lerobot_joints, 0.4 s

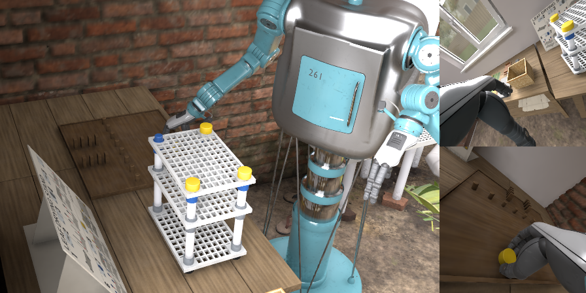R joints -39 22 17 116 -5 -56 65, 215 -477 28, 0 0 -100, 57 -82 0, 31, tips 15 22 125, 21 70 125, 4 66 126. L joints 20 43 -6 144 38 -107 38, 387 272 310, 0 0 -100, -100 0 0, 96, tips 15 12 123, 21 -106 124, 4 -106 125. Torso joints 357. Base. Camera 1481 524 1037, -71 -46 -53, -58 81 7
{"right_j1.pos": -38.7, "right_j2.pos": 22.2, "right_j3.pos": 17.2, "right_j4.pos": 115.5, "right_j5.pos": -5.5, "right_j6.pos": -55.8, "right_j7.pos": 64.6, "right_grip.pos": 32, "right_thumb_x.pos": 15.4, "right_thumb_y.pos": 21.7, "right_thumb_z.pos": 124.8, "right_index_x.pos": 21.2, "right_index_y.pos": 69.7, "right_index_z.pos": 125.5, "right_middle_x.pos": 3.9, "right_middle_y.pos": 66.1, "right_middle_z.pos": 125.7, "left_j1.pos": 20.1, "left_j2.pos": 42.6, "left_j3.pos": -6.3, "left_j4.pos": 143.7, "left_j5.pos": 37.5, "left_j6.pos": -106.8, "left_j7.pos": 38.3, "left_grip.pos": 100, "left_thumb_x.pos": 15.1, "left_thumb_y.pos": 12.0, "left_thumb_z.pos": 123.1, "left_index_x.pos": 21.2, "left_index_y.pos": -105.7, "left_index_z.pos": 124.2, "left_middle_x.pos": 4.1, "left_middle_y.pos": -106.2, "left_middle_z.pos": 125.3, "t1.pos": 357.0, "forward.pos": 0.0, "left.pos": 0.0, "turn_left.pos": 0.0}

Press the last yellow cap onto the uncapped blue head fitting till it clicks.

{"right_j1.pos": -39.2, "right_j2.pos": 22.5, "right_j3.pos": 17.8, "right_j4.pos": 117.0, "right_j5.pos": -4.8, "right_j6.pos": -56.8, "right_j7.pos": 64.3, "right_grip.pos": 15, "right_thumb_x.pos": 15.4, "right_thumb_y.pos": 28.6, "right_thumb_z.pos": 123.3, "right_index_x.pos": 21.3, "right_index_y.pos": 65.8, "right_index_z.pos": 125.0, "right_middle_x.pos": 3.9, "right_middle_y.pos": 66.0, "right_middle_z.pos": 124.4, "left_j1.pos": 20.1, "left_j2.pos": 42.6, "left_j3.pos": -6.2, "left_j4.pos": 143.7, "left_j5.pos": 37.5, "left_j6.pos": -106.8, "left_j7.pos": 38.3, "left_grip.pos": 100, "left_thumb_x.pos": 15.1, "left_thumb_y.pos": 12.0, "left_thumb_z.pos": 123.1, "left_index_x.pos": 21.2, "left_index_y.pos": -105.7, "left_index_z.pos": 124.2, "left_middle_x.pos": 4.1, "left_middle_y.pos": -106.2, "left_middle_z.pos": 125.3, "t1.pos": 357.0, "forward.pos": 0.0, "left.pos": -0.1, "turn_left.pos": 0.0}
